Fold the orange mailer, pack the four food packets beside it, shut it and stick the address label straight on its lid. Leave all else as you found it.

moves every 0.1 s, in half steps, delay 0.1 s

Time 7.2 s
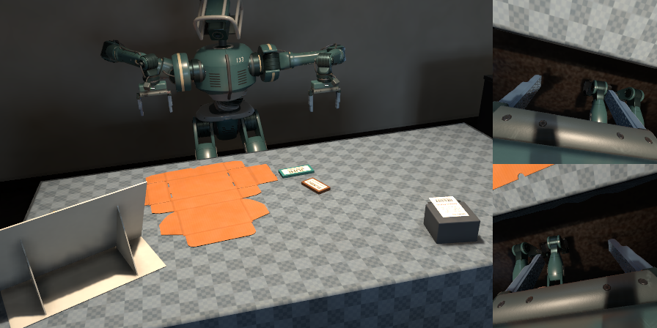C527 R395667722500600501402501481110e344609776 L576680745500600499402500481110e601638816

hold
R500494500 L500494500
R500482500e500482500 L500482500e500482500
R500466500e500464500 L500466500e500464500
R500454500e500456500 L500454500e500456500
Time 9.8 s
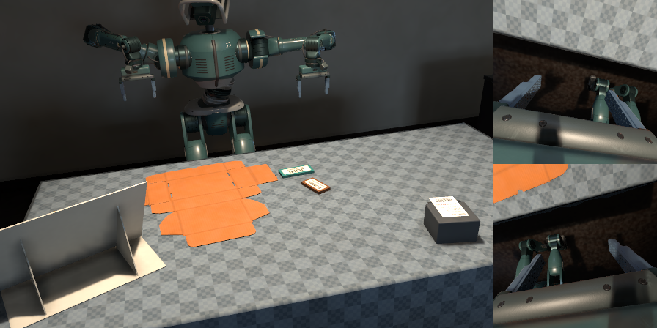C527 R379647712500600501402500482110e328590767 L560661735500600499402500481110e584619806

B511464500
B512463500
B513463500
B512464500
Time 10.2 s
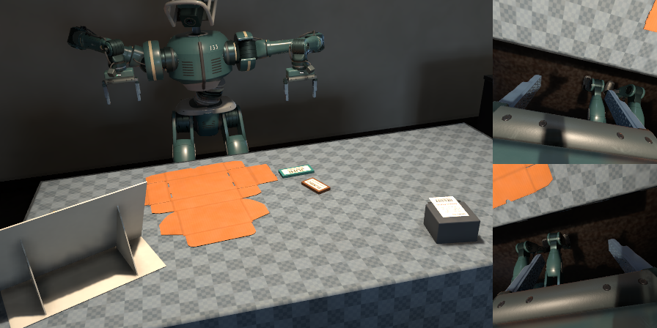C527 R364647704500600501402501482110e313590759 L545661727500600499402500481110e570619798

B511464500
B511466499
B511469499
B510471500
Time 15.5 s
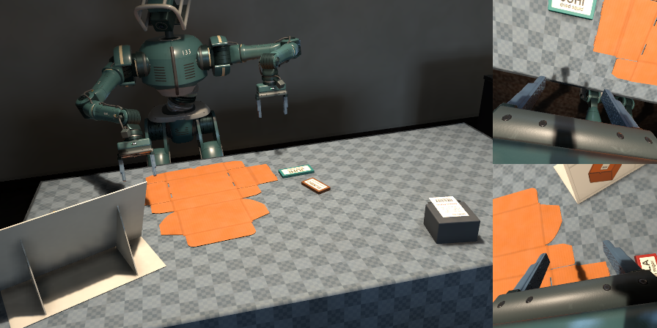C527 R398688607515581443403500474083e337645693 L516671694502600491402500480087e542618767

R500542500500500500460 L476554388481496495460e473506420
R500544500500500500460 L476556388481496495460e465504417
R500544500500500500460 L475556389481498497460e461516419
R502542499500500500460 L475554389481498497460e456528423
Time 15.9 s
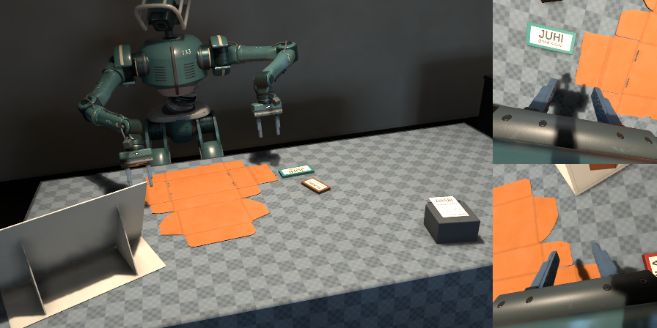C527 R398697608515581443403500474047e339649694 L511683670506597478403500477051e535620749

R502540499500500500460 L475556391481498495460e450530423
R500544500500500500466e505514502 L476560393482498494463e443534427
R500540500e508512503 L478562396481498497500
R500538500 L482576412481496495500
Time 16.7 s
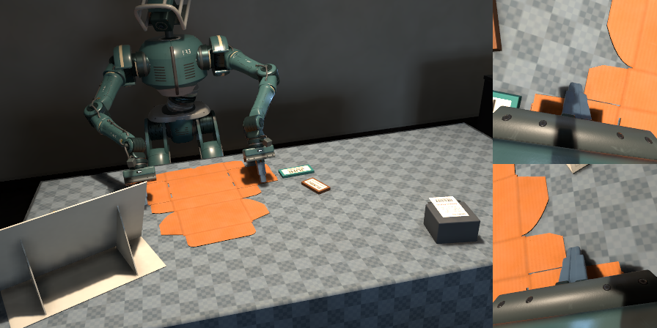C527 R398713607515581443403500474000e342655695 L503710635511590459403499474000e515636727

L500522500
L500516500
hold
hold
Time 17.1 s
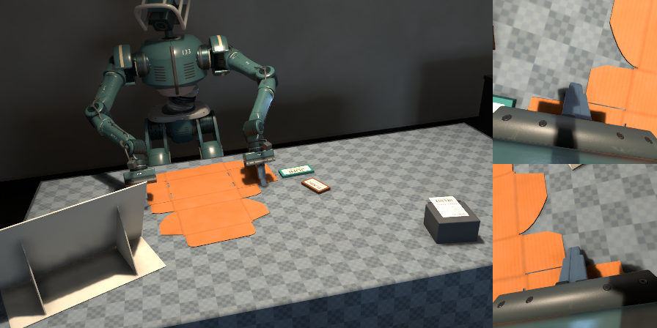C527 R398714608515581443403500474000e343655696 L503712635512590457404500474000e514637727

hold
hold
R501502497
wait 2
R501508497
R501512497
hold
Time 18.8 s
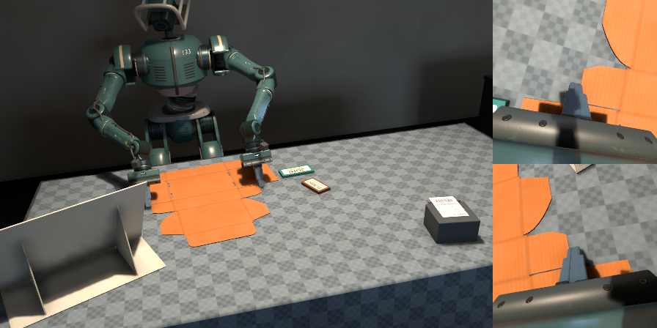C527 R401714608514578439403499476000e343657696 L501712633513589456403501474000e513637725

R487508562537500506500 L455506543525506509500
R481508573539500505500 L449506554528506510500
R477510579539502505500e472490501 L444506558527506512500
R477510584541502504500e475490502 L443506561527506512500
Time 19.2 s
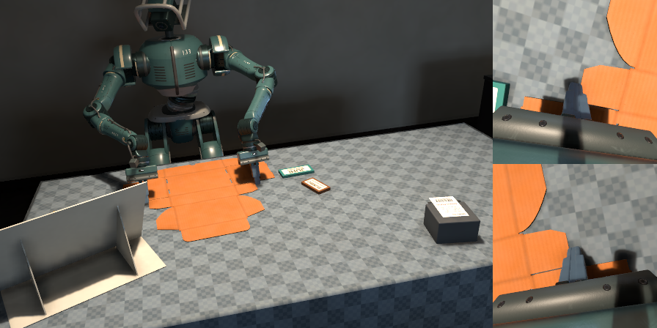C527 R395715620508591459402499479000e338654696 L495713642509595472403503476000e513636726

R477510584543502504500e480494504 L445506560526506511500
R480510580543502504500 L446506558528506510500
R484510570541502504500 L451506549529506512500
R490510559538500503500 L456506538527506512500
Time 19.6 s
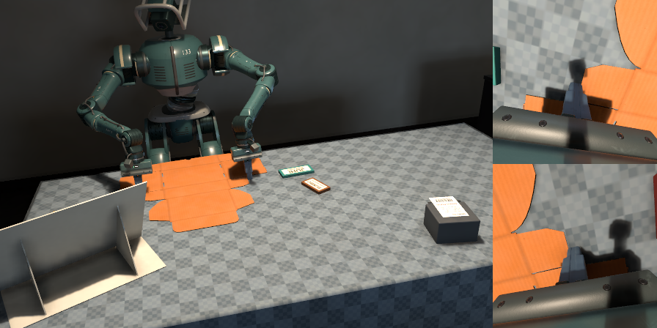C527 R387715635501599485402498482000e334653696 L488713654505599490402503479000e513635726

R501510539526498500500 L464504524517504510500
R510508519 L472504510
hold
hold
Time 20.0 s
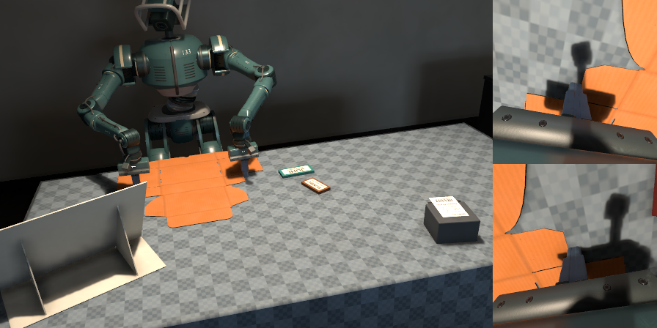C527 R385716640498600498402498482000e335652696 L486713658503600499402502480000e512635725

R520504502505482496500 L480504498502518506500
R525502498502470495500 L482502493500532504500
R527502497486478493500 L482502493486524504500
R525500498472488490500 L480500493472510501500
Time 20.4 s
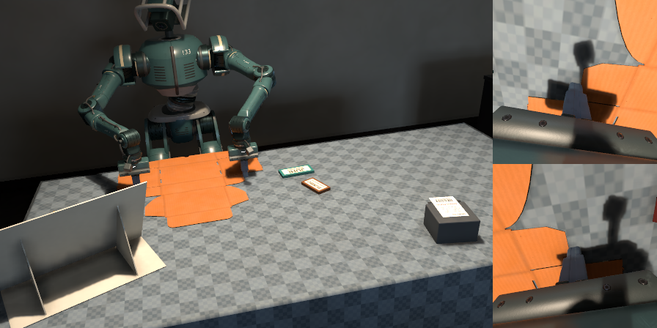C527 R385716639498600498404497471000e335652696 L486713658503600498400503493000e513635726

R524498501465494489500 L481498495462504499500
R522498501464496487500 L479498496462504499500
R523498503464496487500 L479498496463504500500
R523496503466498486500e463506520 L479498496464502502500
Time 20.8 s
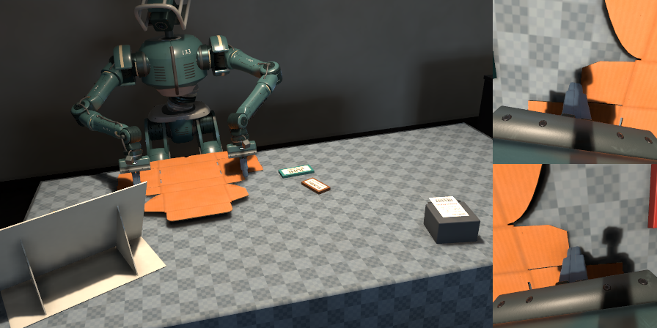C527 R385715639501597475405494470000e326654700 L486713658508597476401507493000e519633730

R524498505480508484500 L477498497475492508500e515502515
R525500507494522481500 L476500499489478515500e504500505
R523502508501528478500 L476500499495472519500
R524500510503526477500 L476500499497474523500
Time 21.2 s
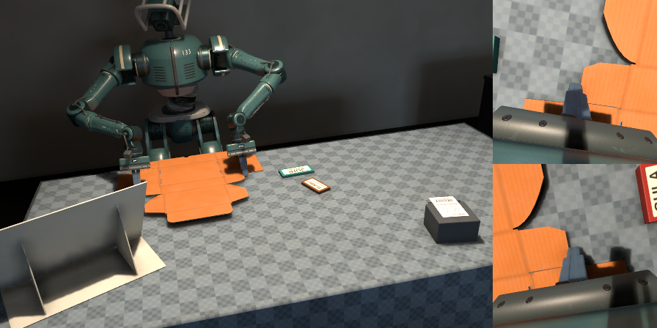C527 R385715639504591459401497484000e321656703 L486713658511591461402503478000e523634734

R525494509505508472500 L473494498495492530500
R529484507507490465500 L471484497494508537500
R533472506510484461500 L467470494497516538500
R535466505512482462500 L465466493499518539500
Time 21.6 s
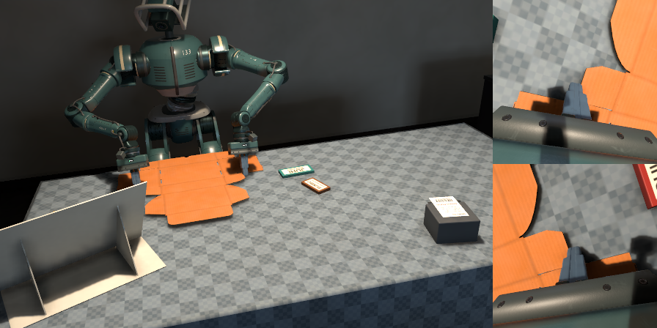C527 R386713639519591464402516490000e316656706 L485711658496591459405483473000e528634740

R542472506512478467500 L457470490500522535500
R553478508511474474500 L450478489501526528500
R572478511512474482500 L428478485505526522500
R573470508513478490500 L429472482508520514500
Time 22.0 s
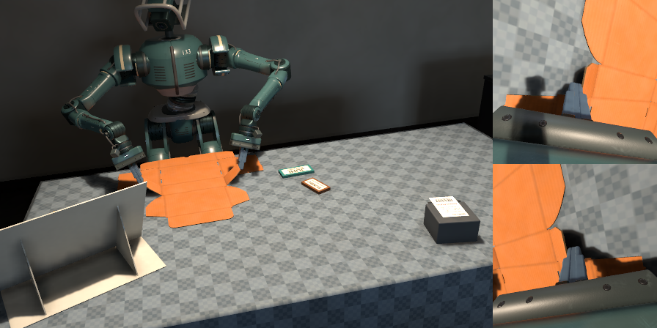C527 R394706641542588477410537477000e318655705 L477704656470588463408463488000e527635739

R577472513508488494500 L424472485506512508500
R580490514502496499500 L420488486503504501500
R575518514501502508500 L423516487505498491500
R567538510502506519500e568500476 L432538488506496484500
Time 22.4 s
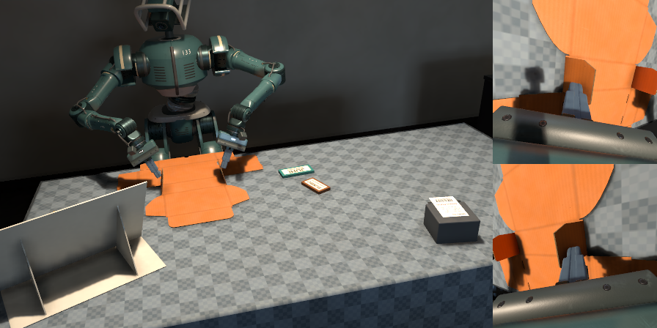C527 R411703643545588485412540472000e330656699 L461701653464588470408461493000e518635730

R546548506502506525500 L455548491510494478500
R523540503503506523500 L479542496510494478500
R498502501 L503502501
R479460496502500499500 L521460504503500501500
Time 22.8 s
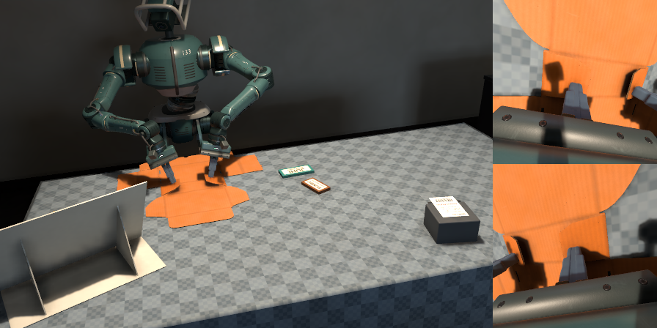C527 R419711645530594485406526477000e341656696 L452709651478594475404474488000e509636722

R456448493504500500500 L544448507505500502500
R440456491508500508500 L560456509509498496500
R433474490508502514500 L566474511511498489500
R436486497505502517500 L562486517510498487500e517476510
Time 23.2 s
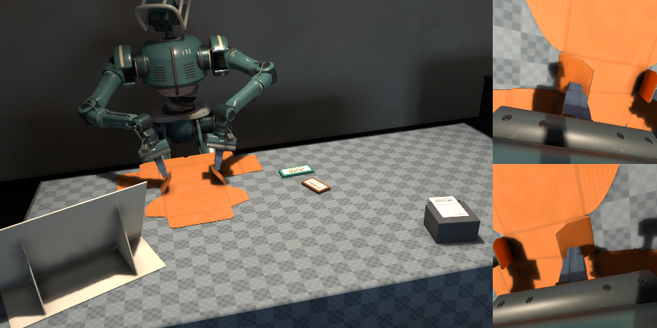C527 R409701643526596488405523478000e334650695 L463699653480596479404477485000e515630726

R456496538505494522500 L527496549503498488500
R483500577506488525500e486490502 L493500581493498490500
R524506577509488522500e522492491 L471504595490498491500
R559514553510492518540 L462506594490498491500
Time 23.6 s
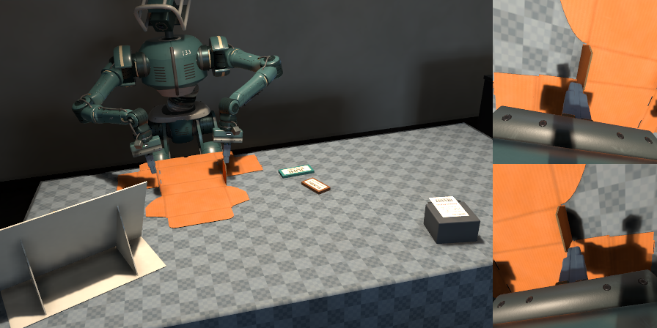C527 R401700651512599492404510475000e331649696 L467698663488597480402485484000e520626731

R575526527510496513540 L458508590490498491500
R573536513506498508540 L453508589489498494500
R557550506504500505540 L451508590489498494500
R538558503504500505540 L452510588490498491500
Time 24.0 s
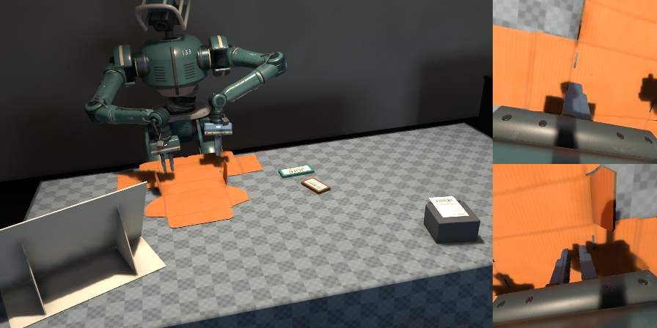C527 R417707659502600499404501471025e350651693 L457700686496595470402490483000e524625734

R519548503502500504540 L451510588492498491500
R507532501500500500540 L451508588491498493500
R500524500499500498532 L451510588491498493500
R500524500 L454516585490498491500e430540454
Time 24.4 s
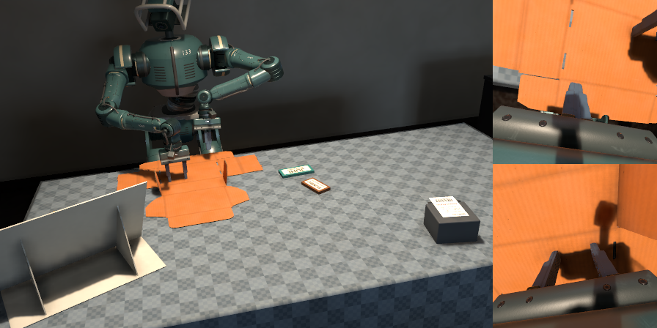C527 R420715659500600500404500472061e354654694 L446702705502593462402495483000e515631727

R493526499 L453532579490498491500e414552452
L455542567491498493500
L471528539
L491510510499498498500
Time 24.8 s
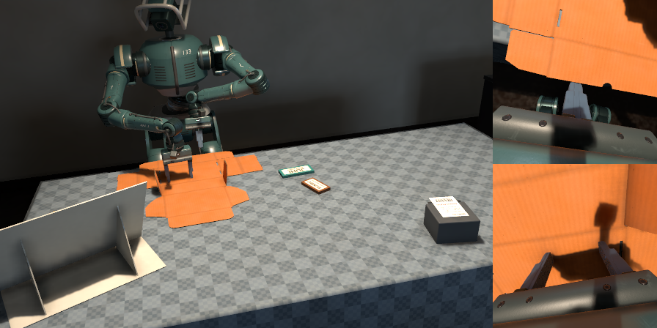C527 R422715660500600500404500471078e355654694 L436709721508589455402499482000e499642719

hold
hold
L499500498
hold
L498520496
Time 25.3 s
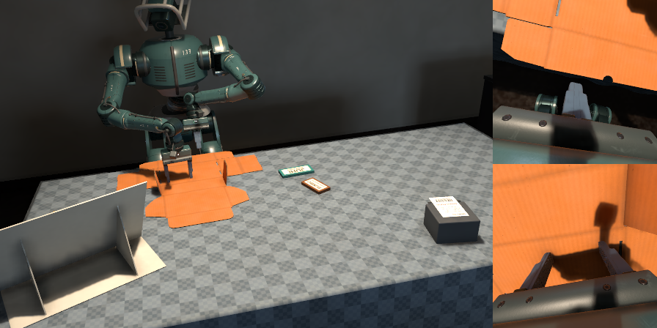C527 R422715660500600500404500471078e355654694 L436709722509589455402500481000e499642718

L499552494
L501558487
L502536475
L505494470497500499500
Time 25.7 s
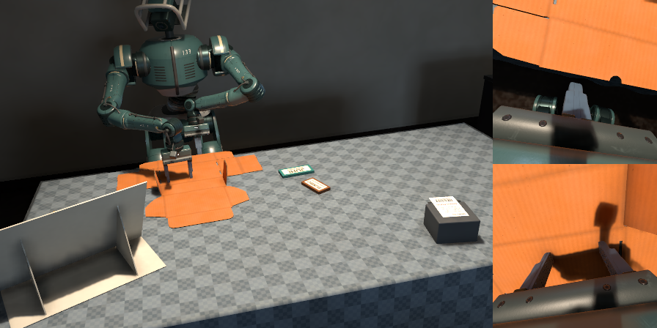C527 R422715660500600500404500471078e355654694 L436718720509589455402500481000e499646720

L506450469493500499500
L506426463488500498500
L509422444488500498500
L509432429
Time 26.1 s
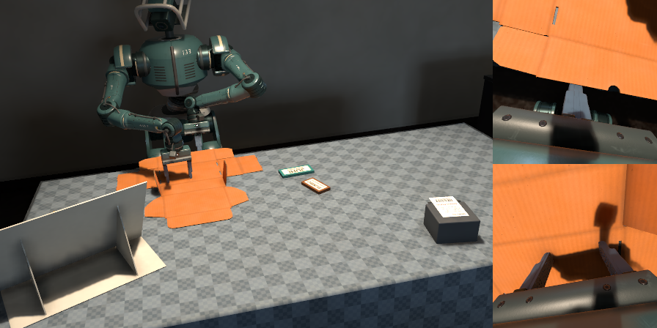C527 R421715659500600499404500472080e355654694 L437710715510587452402500481000e500640719

L511446424500500500500
L513468423509498501500
L514490427519498503500
L512508432527500506500
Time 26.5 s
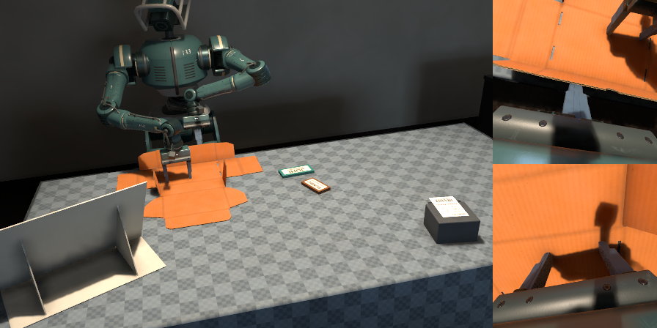C527 R421715659500600499404500472079e354654694 L440698699509588454402500480000e508627721

L511524439531500506500
L510532448533500506500
L509540459533500506500
L505540472530500505500
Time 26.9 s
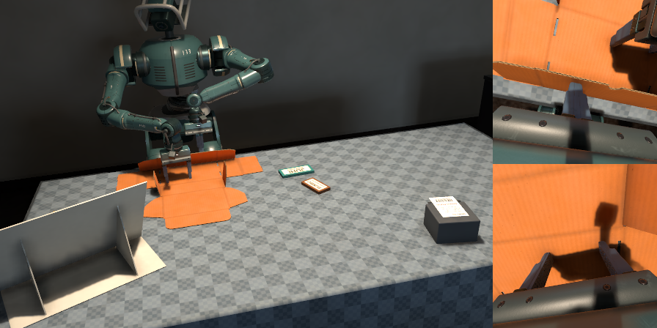C527 R421715659500600499404500472079e354654694 L442703687505597477402500481000e508628721

L505536481526500504500
L505536485519500503500
L503536488
L502518499500500500500
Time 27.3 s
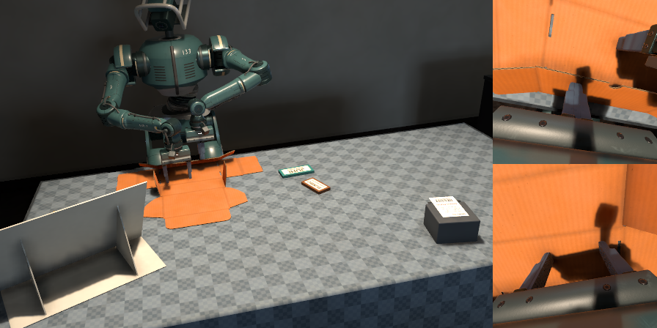C527 R421715659500600499404500472079e354654694 L442705685501600492402500481000e507630721

L498492516493500499500
L494472542488500497500
L491462567481500497500
L493476581484500498500
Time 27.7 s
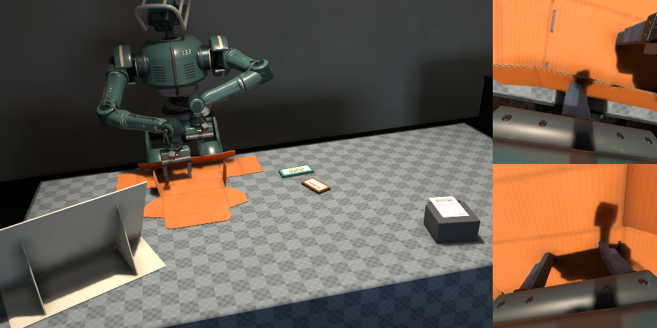C527 R421715659500600499404500472079e354654694 L442701691503599485402500481000e510626722

L499496590
L519520581504498500500
L546544563512500502500
L551544537514500503500
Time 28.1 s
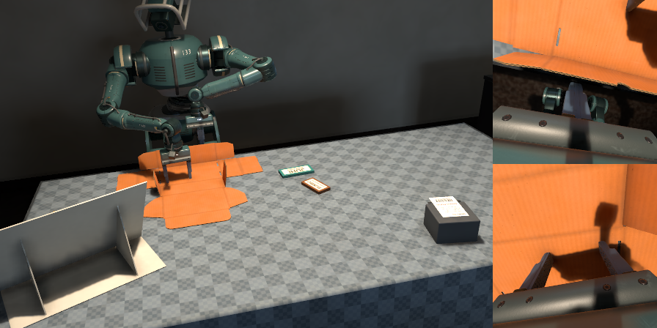C527 R421715659500600499404500472079e354654694 L444702709504598482402500480000e516629727

L526524515
hold
hold
hold
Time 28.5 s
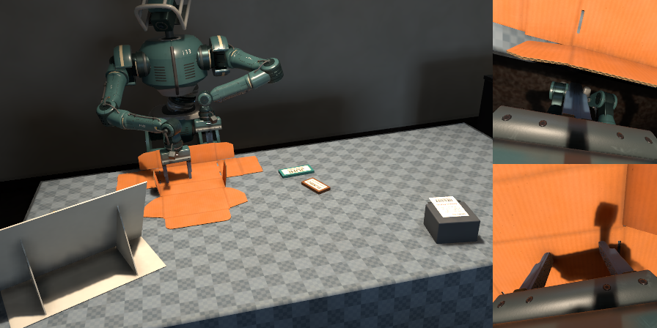C527 R421715659500600499404500472079e354654694 L449706713502599486402500480000e519630730

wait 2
L500502496
hold
L500502496
hold
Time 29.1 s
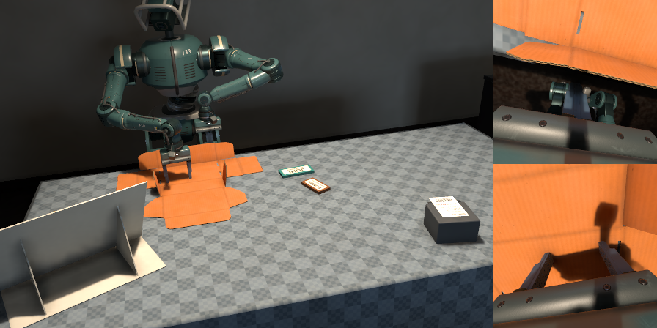C527 R421715659500600499404500472079e354654694 L449706712503599486402500480000e519630730

hold
L536504502500502500500
L571506504500504500500
L581506487
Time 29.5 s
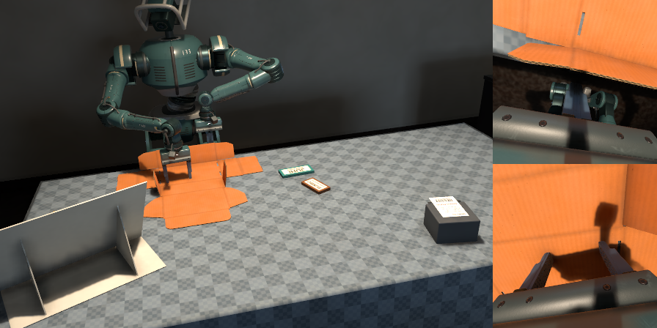C527 R421715659500600499404500472079e354654694 L455707713503599486402500481000e526629736

L570504466
L557502441502502504500
L538502425501502508500
L513502418504502514500e494494492
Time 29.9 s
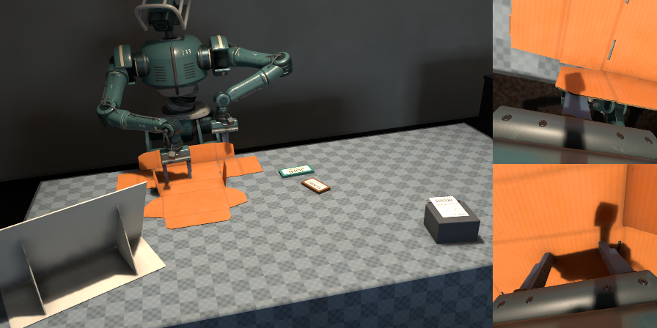C527 R421715659500600499404500472079e354654694 L469707704500599487401497483000e532627744

L489502422510502518500e479498472
L461500430515500515500
L440502441518500512500
L429506465519500505500
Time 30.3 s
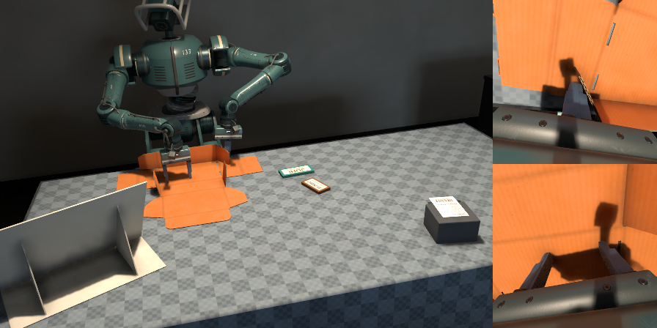C527 R421715659500600499404500472079e354654694 L464707688488599495402487483000e524628734

L427508487521500498500
L431512507518500492500
L442514522513500490500
L457514531509502490500
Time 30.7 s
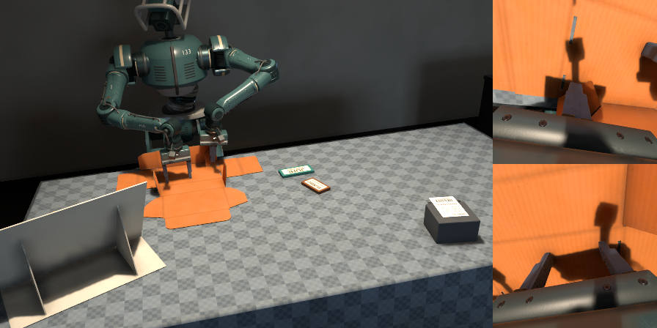C527 R421715659500600499404500472079e354654694 L449709687490599509402492482000e511631723

L474514526505502491500
L509508496498500501500
L543502464492498512500
L567500463486498513500
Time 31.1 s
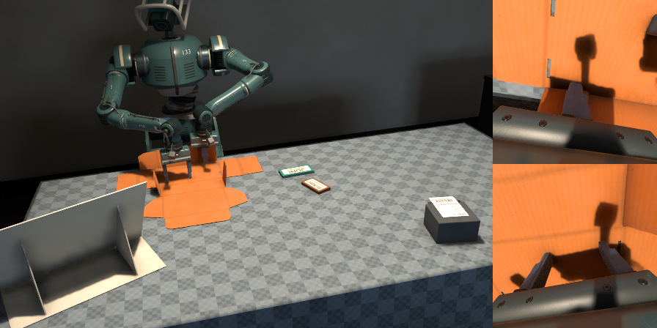C527 R421715659500600499404500472079e354654694 L447710689492599510402494482000e512631724

R490518502502500499460 L572502480482498510500e562492548
R481480510500500500460 L567502500480500504500e561486552
R473438524499502498460 L558500508482500499500
R474404535497504497460e444462491 L539494475487500490500
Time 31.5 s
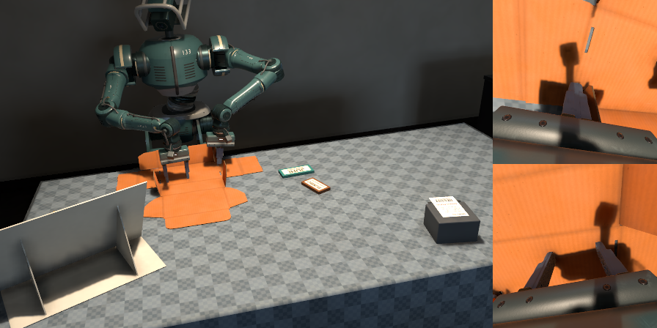C527 R418712661500600500404500472060e349652693 L462711686487599497402486483000e524629735

R468406548496506500460 L524494433491500484513
R463426566497506499460 L515500422487500484500
R462446584497504499462 L512504436479498485528
R463460596498504501500 L501502462483498486500
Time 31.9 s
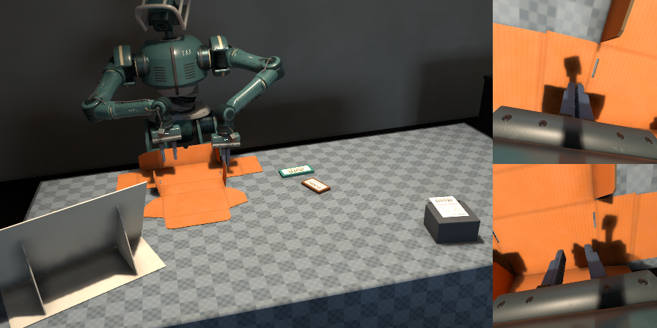C527 R411694673501600497403501476024e336647694 L467710674497599487402495483012e519629730

R464470600498504501500 L488500481489498485526
R468486605498504501500e462498512 L480500493
R473502605497504499500e469488509 L480502498498498496522
R480532585497506499500e479504511 L481502497
